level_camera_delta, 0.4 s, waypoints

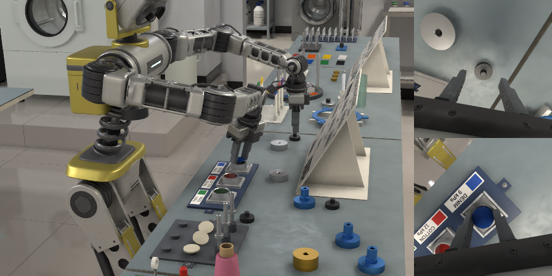R 80 699 1867, -20 96 20, 72 1 69, 37. L 282 696 2151, 0 100 0, 7 0 100, 60. Base. Camera 1567, -1 32 95, 100 2 0

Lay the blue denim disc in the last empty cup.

R500502500500500500513 L500500500 B500500500
